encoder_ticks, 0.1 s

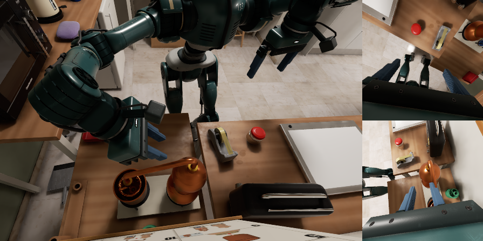R joints 92 58 -63 60 109 -103 -65, 536 -393 384, 15 54 -83, 96 -26 1, 36. L joints 123 11 -94 82 -59 97 -108, 416 -11 420, 0 0 -100, 0 -100 0, 110. Torso joints 403. Base. Camera 688 -442 732, -48 29 -83, 37 92 10
3093,2704,1333,2726,3293,879,1313,36,3443,2169,982,2984,1382,3147,824,110,403,0,0,2048

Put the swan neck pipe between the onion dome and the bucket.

3074,2805,1342,2913,3350,908,1404,70,3444,2169,983,2983,1383,3149,824,110,402,0,0,2048
